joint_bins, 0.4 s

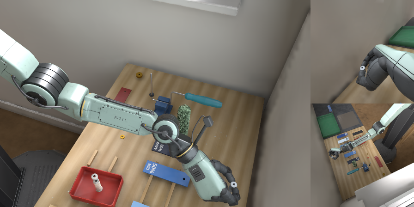R joints 18 38 46 -39 -35 108, 850 -305 87, 74 3 -68, 5 -100 0, 4, tips 23 38 128, 24 70 131, 8 53 82, -13 49 73. Torso joints 689. Base. Camera 611 -632 859, 3 64 -76, 100 -6 -1

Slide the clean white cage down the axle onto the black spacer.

121 101 202 154 85 93 0 128 128 128 128 128 128 128 128 126 128 129 125 128 128 128 128
